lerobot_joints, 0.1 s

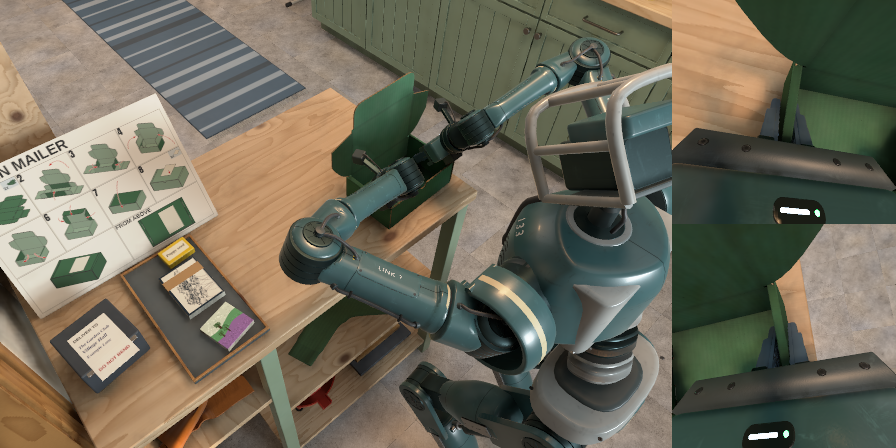R joints 111 37 -106 123 -116 75 -89, 478 -110 882, 61 1 -80, 1 -100 0, 13. L joints 113 34 -110 121 -115 73 -87, 481 99 875, 60 0 -80, -1 -100 0, 13. Torso joints 243. Base. Camera -89 662 1761, 48 -41 -77, -67 -75 -2
{"right_j1.pos": 110.5, "right_j2.pos": 37.4, "right_j3.pos": -106.4, "right_j4.pos": 123.2, "right_j5.pos": -116.4, "right_j6.pos": 75.4, "right_j7.pos": -89.4, "right_grip.pos": 12, "left_j1.pos": 112.7, "left_j2.pos": 33.7, "left_j3.pos": -109.7, "left_j4.pos": 121.1, "left_j5.pos": -114.9, "left_j6.pos": 73.2, "left_j7.pos": -87.2, "left_grip.pos": 12, "t1.pos": 243.4, "forward.pos": 0.0, "left.pos": 0.0, "turn_left.pos": 0.0}

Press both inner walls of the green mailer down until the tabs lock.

{"right_j1.pos": 110.7, "right_j2.pos": 37.4, "right_j3.pos": -106.3, "right_j4.pos": 123.0, "right_j5.pos": -116.2, "right_j6.pos": 75.5, "right_j7.pos": -89.8, "right_grip.pos": 8, "left_j1.pos": 112.0, "left_j2.pos": 33.2, "left_j3.pos": -110.6, "left_j4.pos": 121.3, "left_j5.pos": -116.9, "left_j6.pos": 73.2, "left_j7.pos": -85.8, "left_grip.pos": 12, "t1.pos": 243.0, "forward.pos": 0.0, "left.pos": -0.2, "turn_left.pos": 0.0}
